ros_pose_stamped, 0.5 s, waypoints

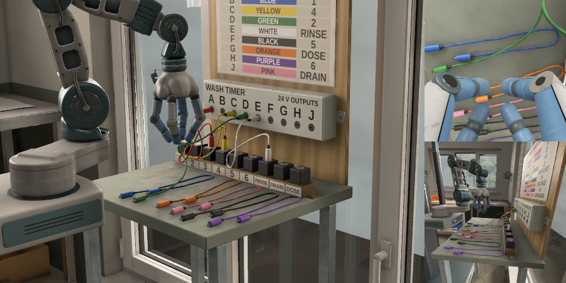R 408 -44 144, 1 -4 -100, 61 -79 4, 27, tips 0 -23 157, 23 0 157, 0 23 157, -23 0 157. Base. Camera -643 -1367 523, 64 73 -23, 75 -66 -2
pose: {position: {x: 0.4085, y: -0.0442, z: 0.1436}, orientation: {x: 0.946, y: 0.324, z: 0.000, w: 0.019}}
gripper: {position: 0.0271}
thumb: {thumb_x: 0.0000, thumb_y: -0.0232, thumb_z: 0.1575}
index: {index_x: 0.0232, index_y: 0.0000, index_z: 0.1574}
middle: {middle_x: 0.0000, middle_y: 0.0229, middle_z: 0.1573}
ring: {ring_x: -0.0228, ring_y: 0.0000, ring_z: 0.1573}
base: {forward: 0.0000, left: 0.0000, turn_left: 0.000}

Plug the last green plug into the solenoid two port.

pose: {position: {x: 0.3197, y: -0.0444, z: 0.0948}, orientation: {x: 0.977, y: -0.067, z: -0.199, w: 0.043}}
gripper: {position: 0.0277}
thumb: {thumb_x: 0.0000, thumb_y: -0.0232, thumb_z: 0.1571}
index: {index_x: 0.0223, index_y: 0.0000, index_z: 0.1573}
middle: {middle_x: 0.0000, middle_y: 0.0226, middle_z: 0.1572}
ring: {ring_x: -0.0221, ring_y: 0.0000, ring_z: 0.1574}
base: {forward: -0.0003, left: 0.0000, turn_left: 0.000}
